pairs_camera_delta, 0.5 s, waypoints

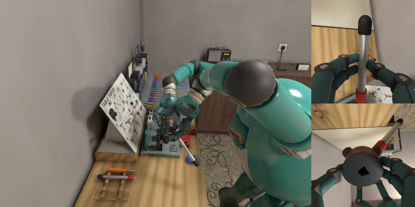R 56 88 886, -5 80 -60, 100 3 -4, 56, tips 0 -39 145, 12 35 146, -12 34 146. L 42 104 734, -60 80 9, -80 -60 -3, 9, tips 0 13 144, 12 -13 146, -12 -13 146. Base. Camera 747, 1 -88 -47

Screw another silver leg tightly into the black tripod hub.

R: position x=+0 y=-1 z=+0 rotation rx=-0.1 ry=+0.0 rz=+0.0 grip=-15 thumb thumb_x=+0 thumb_y=+38 thumb_z=-13 index index_x=+0 index_y=-31 index_z=-10 middle middle_x=+0 middle_y=-31 middle_z=-10 | L: position x=+0 y=+1 z=-10 grip=-9 thumb thumb_x=+0 thumb_y=-30 thumb_z=-18 index index_x=+0 index_y=+27 index_z=-14 middle middle_x=+0 middle_y=+27 middle_z=-14 | base forward=+0 left=+0 turn_left=+0.0
